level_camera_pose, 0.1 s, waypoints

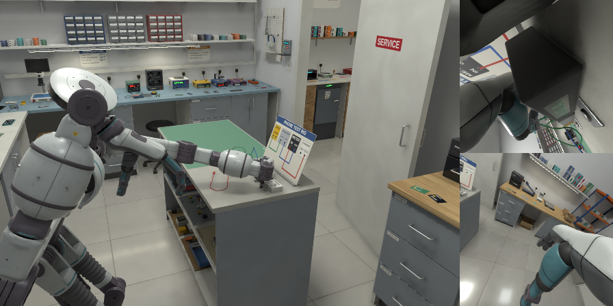R -201 423 801, 0 100 0, 99 0 12, 119, tips 21 -14 152, 30 130 154, 6 130 155. L 166 850 1970, -56 8 83, -83 -2 -56, 0, tips 20 -48 134, 28 -63 136, 9 -55 82. Base. Camera 1825, 0 38 93, 100 0 0
R450606450500600500599500512119t500500500i500500500m500500500 L542713743444508583417498444000t500500500i500500500m500500500 B500500500

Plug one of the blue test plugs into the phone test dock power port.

L541713740444508583417497445000t504494497i501506496m500500504
